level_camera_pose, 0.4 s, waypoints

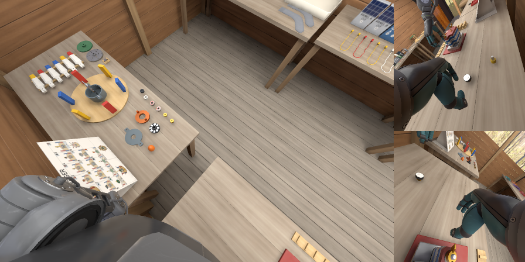R 362 778 -419, 0 100 0, -60 -1 80, 55, tips 15 12 124, 24 81 126, 6 81 125, -10 40 66. L -17 780 -407, -1 100 0, -99 -1 12, 18, tips 17 -24 107, 17 -70 108, 6 -43 74, -10 -40 66. Base. Camera 927, 0 94 33, 100 0 0
R591694145500600500440499580055t500500500i500500500m500500500r500500500 L496695148499600500401499512018t500500500i500500500m500500500r500500500 B500500500

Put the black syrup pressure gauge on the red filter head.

R561701144499600501453499588055m500501500r500500499 L496695148499600500401499511018t501500501m500500499r500500499
